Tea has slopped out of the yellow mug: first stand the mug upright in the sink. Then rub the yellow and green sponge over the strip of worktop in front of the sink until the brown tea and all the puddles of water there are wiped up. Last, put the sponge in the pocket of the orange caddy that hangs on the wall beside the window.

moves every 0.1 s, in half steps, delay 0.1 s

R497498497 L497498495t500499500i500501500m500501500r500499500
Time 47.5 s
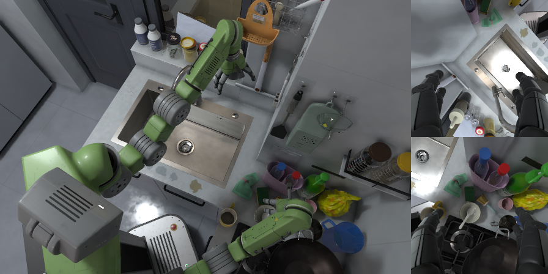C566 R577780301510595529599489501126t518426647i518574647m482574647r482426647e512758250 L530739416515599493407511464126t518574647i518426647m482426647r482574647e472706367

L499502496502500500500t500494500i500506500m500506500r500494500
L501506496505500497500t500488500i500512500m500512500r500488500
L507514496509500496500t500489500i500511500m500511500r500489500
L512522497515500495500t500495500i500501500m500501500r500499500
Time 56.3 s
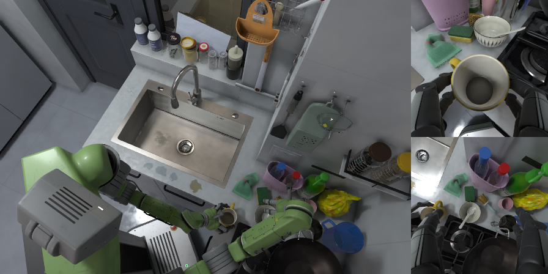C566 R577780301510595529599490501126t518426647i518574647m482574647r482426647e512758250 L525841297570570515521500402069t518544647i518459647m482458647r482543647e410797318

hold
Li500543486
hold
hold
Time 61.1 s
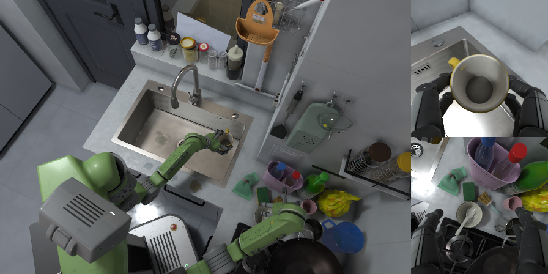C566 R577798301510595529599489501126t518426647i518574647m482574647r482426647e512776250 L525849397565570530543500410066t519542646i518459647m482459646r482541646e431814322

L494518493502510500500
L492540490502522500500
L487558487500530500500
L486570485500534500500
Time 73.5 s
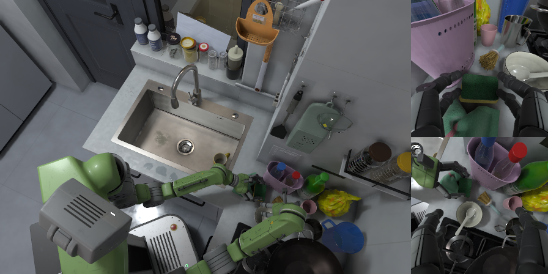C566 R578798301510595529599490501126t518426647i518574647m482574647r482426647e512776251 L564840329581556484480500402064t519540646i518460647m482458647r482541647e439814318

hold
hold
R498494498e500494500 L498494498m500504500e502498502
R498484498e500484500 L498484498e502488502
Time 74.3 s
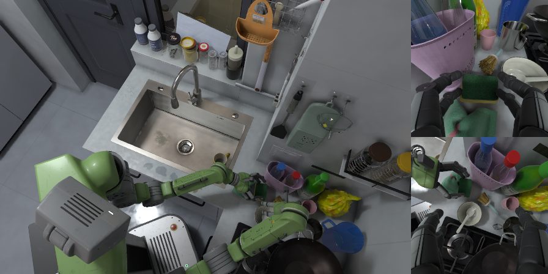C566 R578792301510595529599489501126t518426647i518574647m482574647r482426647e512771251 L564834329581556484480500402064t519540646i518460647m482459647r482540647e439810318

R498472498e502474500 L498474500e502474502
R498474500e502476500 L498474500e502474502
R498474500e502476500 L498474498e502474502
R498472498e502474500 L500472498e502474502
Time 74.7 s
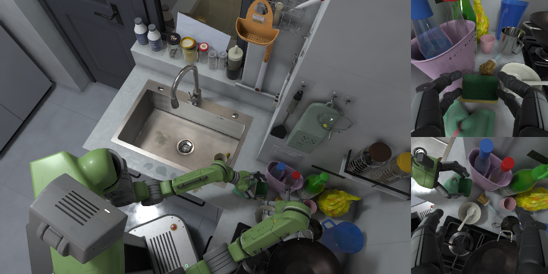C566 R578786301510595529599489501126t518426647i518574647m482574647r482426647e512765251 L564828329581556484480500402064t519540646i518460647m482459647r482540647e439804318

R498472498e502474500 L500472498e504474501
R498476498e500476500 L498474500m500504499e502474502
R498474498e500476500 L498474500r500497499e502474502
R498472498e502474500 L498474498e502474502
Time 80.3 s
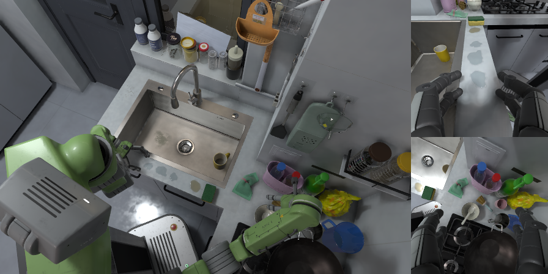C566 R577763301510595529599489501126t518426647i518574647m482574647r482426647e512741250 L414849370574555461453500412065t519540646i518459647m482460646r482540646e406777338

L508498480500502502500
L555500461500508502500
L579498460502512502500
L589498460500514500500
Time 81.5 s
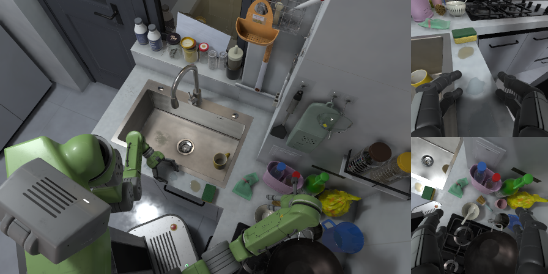C566 R577763301510595529599489501126t518426647i518574647m482574647r482426647e512741251 L456849350562556445434499425065t519540646i518459647m482460646r482540646e422780316

L586500463500506498500
L586500463500506498500
L586498465500506498500
L588498464500506498500
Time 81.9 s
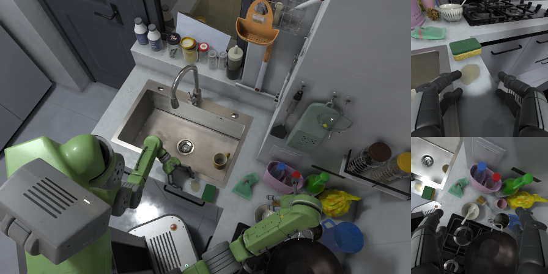C566 R577763301510595529599489501126t518426647i518574647m482574647r482426647e512741251 L476849341558557441429499430065t519540646i518459647m482460646r482540646e422781311

L588498464500506498500
L588498462500506498500
L584498465500504498500
L571472478500504498500
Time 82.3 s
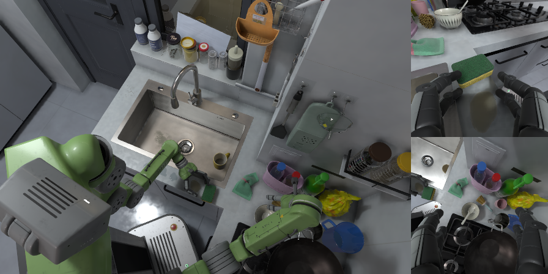C566 R577763301510595529599489501126t518426647i518574647m482574647r482426647e512741251 L495849333554556438425499434065t519540646i518459647m482460646r482540646e422781313

L551440491
L533430501
L517440504
L507462505
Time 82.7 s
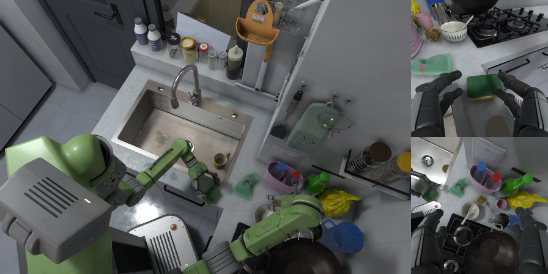C566 R577763301510595529599490501126t518426647i518574647m482574647r482426647e512741250 L505837332553556437424499435065t519540646i518459647m482460646r482540646e424780315

hold
hold
hold
L499506494t500502500i500499500m500498500r500502500
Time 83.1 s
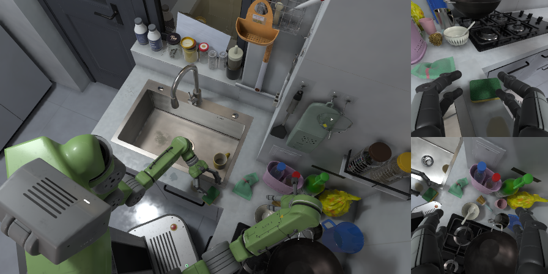C566 R577763301510595529599489501126t518426647i518574647m482574647r482426647e512741250 L506834332554556437424500435065t519540646i518459647m482460646r482540646e424780315

L497510486t500507500i500493500m500493500r500508500
L499512484t500512500i500488500m500488500r500513500
L499512484t500510500
L499512486
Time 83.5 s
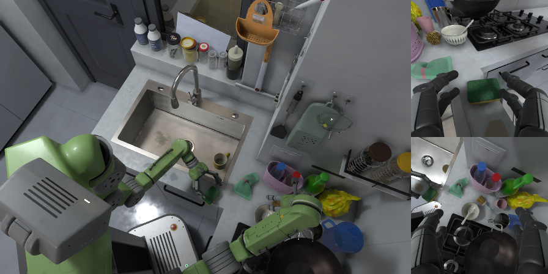C566 R577763301510595529599489501126t518426647i518574647m482574647r482426647e512741250 L506837330554556437424499435082t519549647i518451647m482451647r482549647e423780314

L497514486m500497500
L499516484
L499518484502498500500
L498522490502494500500
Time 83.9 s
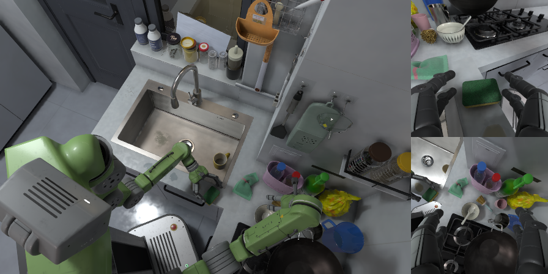C566 R577763301510595529599489501126t518426647i518574647m482574647r482426647e512741250 L506840327554556437424500435089t519553647i518448647m482447647r482553646e422780313

L497530495500490500500t500495500i500502500m500503500r500497500
L499532496500488500500t500490500i500508500m500508500r500491500
L500528498500488500500t500488500i500512500m500512500r500487500
L498518498500492500500i500512500m500512500r500487500
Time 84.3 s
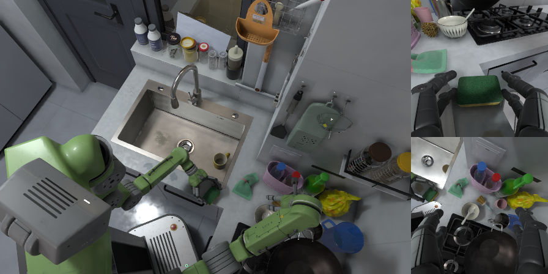C566 R577763301510595529599489501126t518426647i518574647m482574647r482426647e512741250 L506847326558556441429500430077t519545647i518452647m482451647r482548646e421781311

Li500505500m500510500r500494500
Lt500497500i500505500m500505500r500499500
L497502497t500497500m500505500
hold
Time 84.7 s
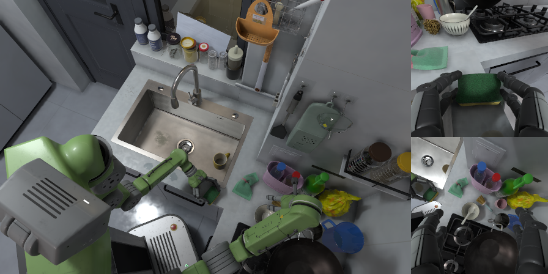C566 R577763301510595529599489501126t518426647i518574647m482574647r482426647e512741250 L506848326560556443431500428062t519539647i518461647m482457647r482545646e420781311

Lr500499501
L498502498
Lm500505500r500499500
Lr500499500
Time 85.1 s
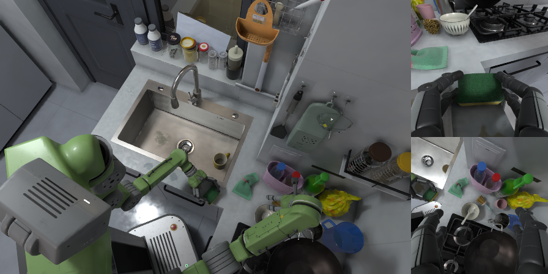C566 R577763301510595529599489501126t518426647i518574647m482574647r482426647e512741250 L506848326560556443431500428058t519537647i518463647m482457647r482547647e420781311

Lm500501500r500499500
L496500499t500493499i500510498m500510499r500490500
L481502514500504500500t500499500i500500499m500505500r500495500
L460504533500508500500t500502500i500498500m500505500r500495500
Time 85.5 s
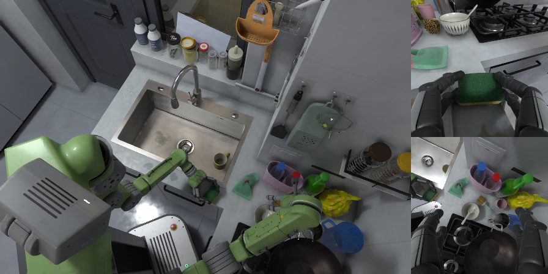C566 R577763301510595529599489501126t518426647i518574647m482574647r482426647e512741250 L505849326560556442431500428050t519534646i518467646m482458646r482546647e420781311

L442504542m500504500r500495500
L427504541
L420502538500498500500
L416500537500496502500r500495500
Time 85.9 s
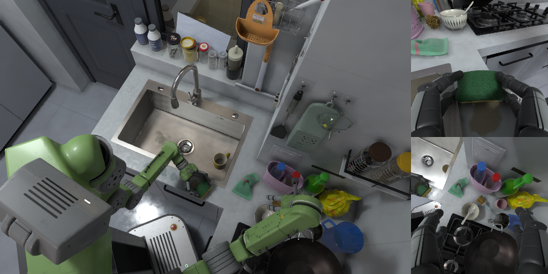C566 R578763301510595529599490501126t518426647i518574647m482574647r482426647e512741250 L493849335559556441429500430057t519537646i518464646m482458647r482545647e421781312

L416500535500496502500r500495500
L416502535500496502500
L416502535500496502500m500501500r500495500
L416500535500496502500r500495500
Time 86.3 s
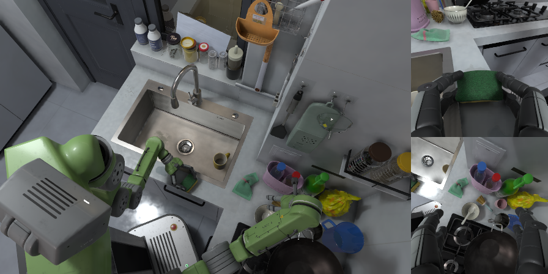C566 R577763301510595529599489501126t518426647i518574647m482574647r482426647e512741250 L475849343561555444432500427058t519537646i518464646m482458647r482543647e422781311

L416500535500496502500m500501500r500495500
L416502535500496502500m500501500
L414502535500494502500m500501500r500495500
L414502535500492502500
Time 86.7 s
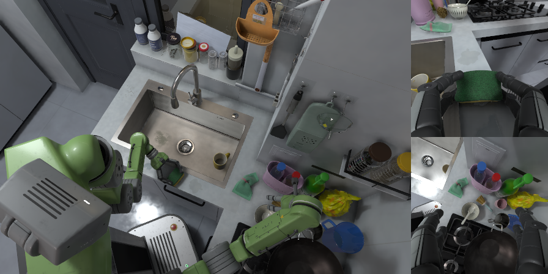C566 R577763301510595529599490501126t518426647i518574647m482574647r482426647e512741250 L457849351564555447435501424058t519537646i518464646m482457647r482542647e422780315

L414502535500490502500t500494499i500509499m500510499r500491499
L414502535498490502500t500486498i500520496m500521497r500481497
L412502536499488504500t500482496i500525494m500528495r500474495
L412500536501488504500t500506501i500491501m500503500r500500501
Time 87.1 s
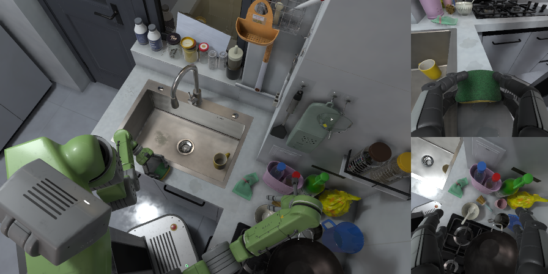C566 R577763301510595529599490501126t518426647i518574647m482574647r482426647e512741250 L439849359568555452442500418035t519527645i518476644m482464646r482534646e419779323

L413500533500490502500t500514502i500481503m500497501
L413500533500490502500t500517502i500477503m500495501r500508501
L413500531500488502500t500505501i500489502
L415500531502488502500t500499500i500499500
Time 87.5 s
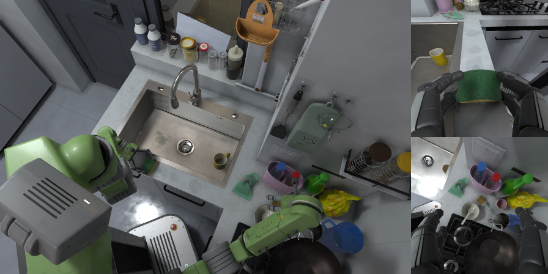C566 R577763301510595529599490501126t518426647i518574647m482574647r482426647e512741250 L421849366572555459450500413062t519539646i518461647m482460647r482540647e411776334

L429500522502492502500i500503500m500504500r500498500
L445500510500496502500m500505500r500496500
L467500501m500506500r500495500
Lm500507500r500494500
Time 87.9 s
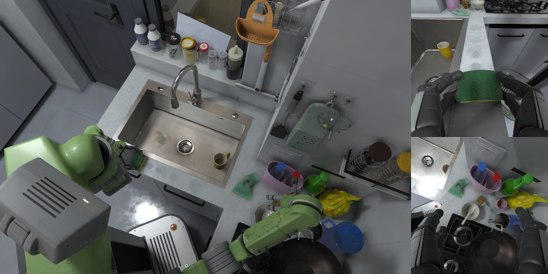C566 R577763301510595529599489501126t518426647i518574647m482574647r482426647e512741251 L408849371575555463456500410059t519537646i518462647m482459647r482542647e401774341

Lm500508500r500493500
Lm500509500r500493500
L501500496t500502501i500498500m500507500r500496500
L520500487500504502500
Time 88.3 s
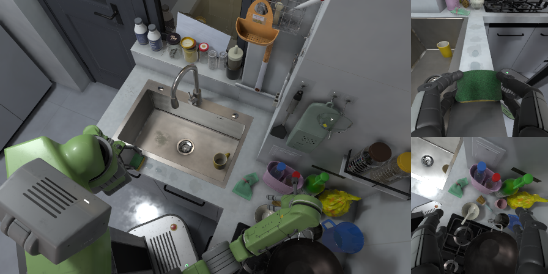C566 R577763301510595529599490501126t518426647i518574647m482574647r482426647e512741251 L408849371575556463456500410059t519537646i518462647m482459647r482540647e400774341

L542502478500508500500t500502500m500506499
L558502473500510500500r500495499
L563500470498510500500
L565500469498510500500
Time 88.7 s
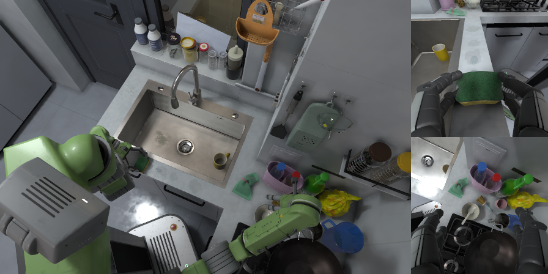C566 R577763301510595529599489501126t518426647i518574647m482574647r482426647e512741251 L417849367572557460451500413063t519539647i518461647m482462646r482541647e406775337

L563502472500510498500
L561502472500510498500r500494500
L561502470500510498500
L563502470500508498500m500503500r500494500
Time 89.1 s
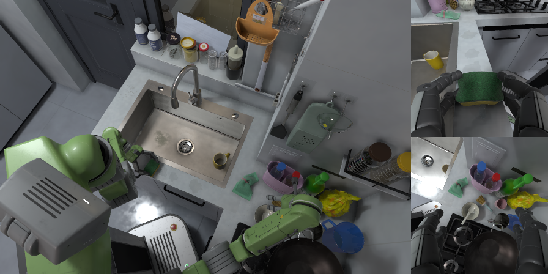C566 R577763301510595529599489501126t518426647i518574647m482574647r482426647e512741251 L430849361568557454444500417063t519540647i518461647m482462646r482541646e414776330

L565502469500508498500
L566502467500510498500r500493500
L566502467500510498500
L574502463500510498500
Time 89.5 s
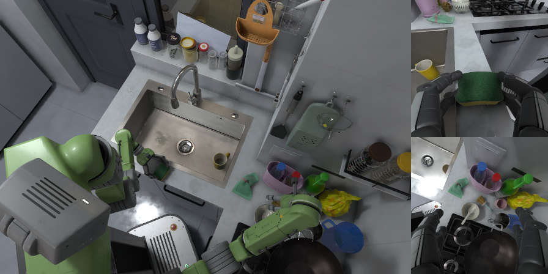C566 R577763301510595529599489501126t518426647i518574647m482574647r482426647e512741251 L444849356565557449438500421063t519540647i518461647m482461646r482540646e419777323

L581502460498510498500m500503501
L585502457498508498500r500493501
L585502457500508498500m500502501
L585502457500508498500
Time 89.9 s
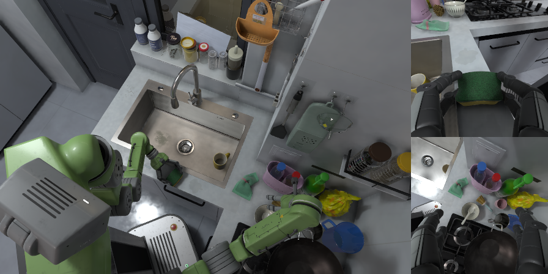C566 R577763301510595529599489501126t518426647i518574647m482574647r482426647e512741251 L461849348561557444433500426063t519540647i518461647m482461646r482540647e422778316

L585502457500508498500
L585502457500506498500
L585502459498506498500
L585502459498506498500
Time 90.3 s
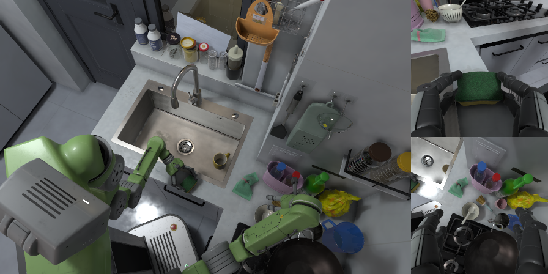C566 R577763301510595529599489501126t518426647i518574647m482574647r482426647e512741251 L479849340557557441428500430063t519540647i518461647m482460647r482540647e422778312

L585502459500506498500r500493499
L585502457500506498500
L579496460500504498500
L562466476498502498500m500504500
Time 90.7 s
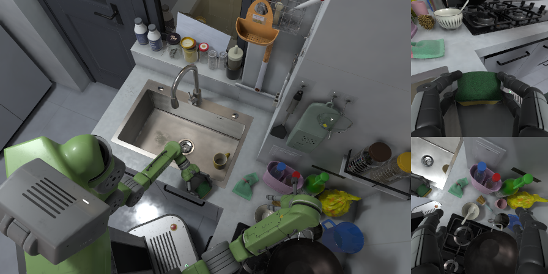C566 R577763301510595529599489501126t518426647i518574647m482574647r482426647e512741251 L498849332554557438425500434063t519540647i518461647m482460647r482538647e423779314

L541436493498502498500r500495499
L525430503
L511444504m500506499
L504468501r500496500
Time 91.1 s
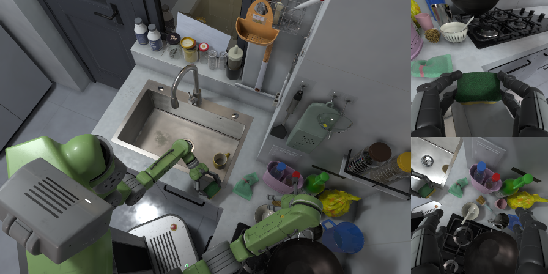C566 R578763301510595529599490501126t518426647i518574647m482574647r482426647e512741250 L506837331554556437424500435063t519540647i518461647m482459647r482538646e424778315

hold
Lm500506499
Lm500506499
Lm500507499
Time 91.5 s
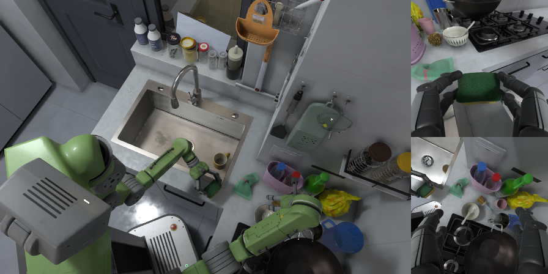C566 R577763301510595529599489501126t518426647i518574647m482574647r482426647e512741250 L507835331554556437424500435063t519540647i518461647m482460647r482539647e424777315

L498498498
L494498501
L479508517
L459518536
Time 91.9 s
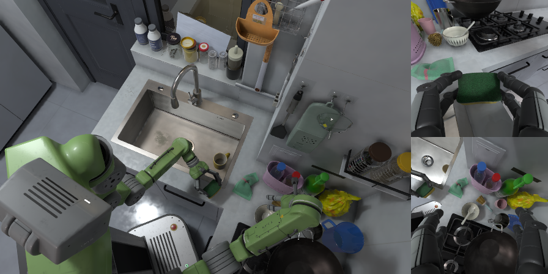C566 R577763301510595529599489501126t518426647i518574647m482574647r482426647e512741250 L506835331554556437424500435063t519540647i518461647m482460646r482540647e424777315

L438524553
L421528560502498500500
L410524557502496500500
L402518548500494502500r500495499
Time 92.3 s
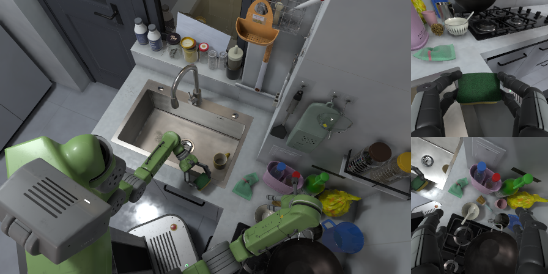C566 R577763301510595529599490501126t518426647i518574647m482574647r482426647e512741250 L492841343555555438425500434063t519540647i518461647m482460646r482540647e425777318

L398514541500494502500
L397514535500492502500
L404516529500490502500
L411518526502490502500m500507500
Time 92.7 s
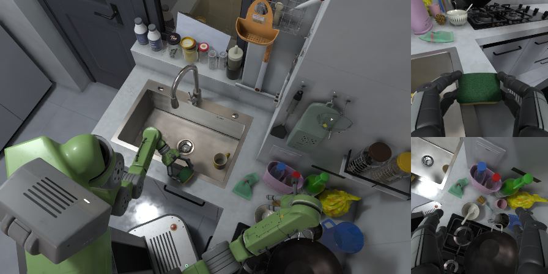C566 R577763301510595529599489501126t518426647i518574647m482574647r482426647e512741250 L470844352559555441430500429063t519540647i518461647m482460646r482540646e423777319

L417520522502490502500
L419522522500488502500r500494500
L421516523500488502500
L424508525500488502500
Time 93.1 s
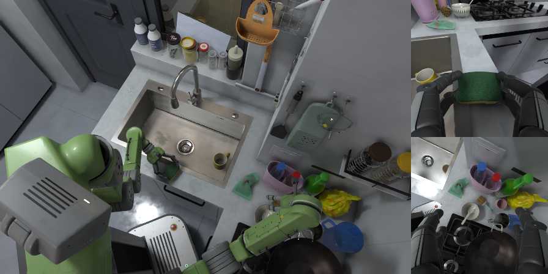C566 R577763301510595529599490501126t518426647i518574647m482574647r482426647e512741250 L452849358565555447437501423063t519540647i518461647m482461647r482540646e421777323

L426504527498490502500
L424504529499490504500
L425504531499490504500
R498498500 L426504528498490502500
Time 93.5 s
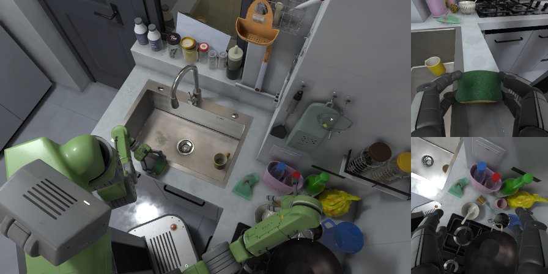C566 R577763301510595529599490501126t518426647i518574647m482574647r482426647e512741250 L437849364569555454443502418063t519540647i518461647m482460647r482539647e417776330

L426504528497490503500
L424502529497490505500
L424502527497490505500
L427504522499490504500
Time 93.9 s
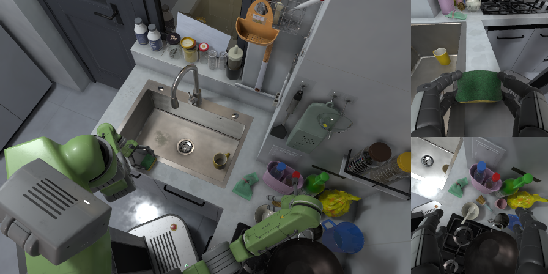C566 R578763301510595529599490501126t518426647i518574647m482574647r482426647e512741250 L421849371572555459450501414063t519540647i518461647m482460647r482539647e408774339

L443504490499500504500
L465504454497512503500m500507499
L508502443497516503500
L547500451498514502500r500497500
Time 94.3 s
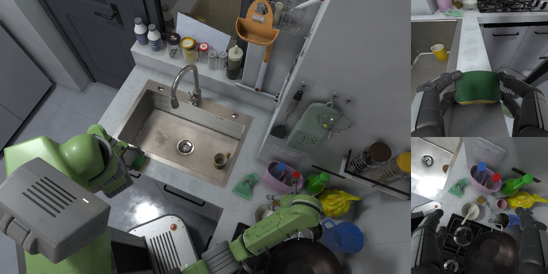C566 R577763301510595529599489501126t518426647i518574647m482574647r482426647e512741250 L411849367571556457448501415063t519540647i518461647m482460646r482537646e402772341

L569500458498514502500r500497500
L574500463498512500500r500497500
R498498498 L574500465500510498500
L573500468500510498500m500506500
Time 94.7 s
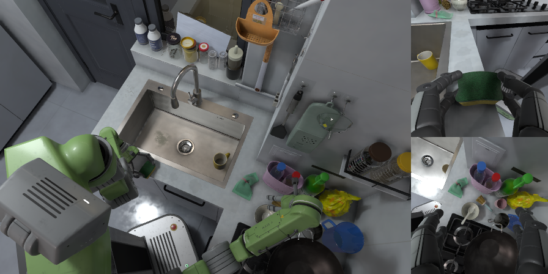C566 R578763301510595529599490501126t518426647i518574647m482574647r482426647e512741250 L425849359566556450440500420063t519540647i518461647m482462646r482540647e412773332

L573500468500512500500
L573500468500510498500m500505500
R499500496 L576496471500510498500
L579490477500510498500m500504501
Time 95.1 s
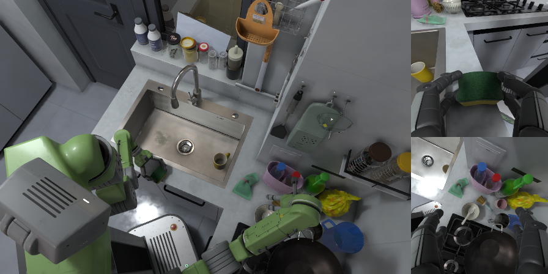C566 R577763301510595529599489501126t518426647i518574647m482574647r482426647e512741251 L440849352562556445433500425063t519540647i518461647m482462646r482540647e419774324

L588476491500508498500
L595464506500506498500m500504500r500494500
L598456515500506498500
L596456516500504498500r500494499
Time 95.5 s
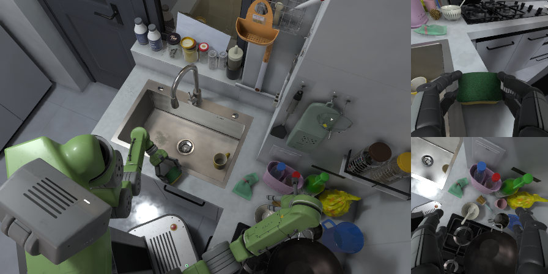C566 R578763301510595529599489501126t518426647i518574647m482574647r482426647e512741250 L460844352557556441428499430063t519540647i518461647m482460647r482540647e422773320

L579462513500504498500
L557472510r500494499
L534484505m500506499
hold
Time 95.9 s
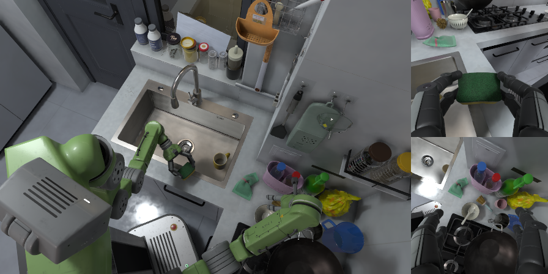C566 R577763301510595529599489501126t518426647i518574647m482574647r482426647e512741250 L475837355556556439426499432063t519540647i518461647m482460647r482540646e424771324

L500496498
Lm500506499
Lr500494500
hold
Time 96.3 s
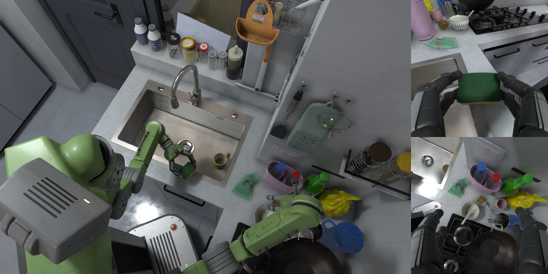C566 R577763301510595529599489501126t518426647i518574647m482574647r482426647e512741250 L476836355556556439427500432063t519540647i518461647m482460647r482540646e425771324

L508490507506504499500m500506499
L521474520516508497500
L534458535523510493500
L545448545529512492500
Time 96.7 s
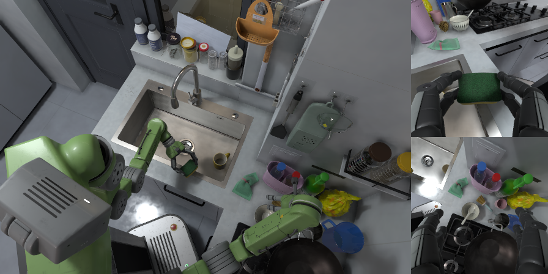C566 R577763301510595529599489501126t518426647i518574647m482574647r482426647e512741250 L479833358555559441424506435063t519540647i518461647m482461646r482540647e425770324

L550442550533514491500
L550438552535514490500
L550436552533514491500
L548432551533514491500
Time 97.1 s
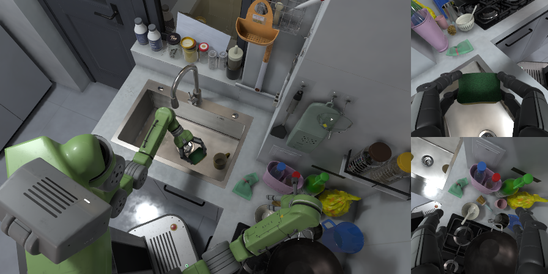C566 R577763301510595529599489501126t518426647i518574647m482574647r482426647e512741250 L490821370554569452419526448063t519540647i518461647m482461646r482540647e428768328

L547430547535514492500r500493499
L547426547536514494500
L546422543536514496500
L544416542536512498500
